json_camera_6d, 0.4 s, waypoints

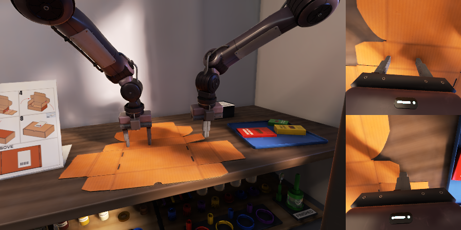R 128 73 738, 4 91 42, 99 -9 10, 0. L -130 104 715, 3 91 42, 99 -8 10, 70. Base. Camera 293, -5 -97 -26
{"right": {"position": [0.128, 0.073, 0.738], "rotation": [-0.127, -0.413, 0.902, 0.991, -0.091, 0.098], "gripper": 0.000}, "left": {"position": [-0.130, 0.104, 0.715], "rotation": [-0.125, -0.408, 0.904, 0.992, -0.080, 0.101], "gripper": 0.070}, "base": [0.000, 0.000, 0.000]}

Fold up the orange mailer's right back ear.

{"right": {"position": [0.108, 0.049, 0.731], "rotation": [-0.134, -0.416, 0.899, 0.991, -0.079, 0.111], "gripper": 0.000}, "left": {"position": [-0.129, 0.111, 0.717], "rotation": [-0.126, -0.412, 0.903, 0.991, -0.081, 0.101], "gripper": 0.070}, "base": [0.000, 0.000, 0.000]}
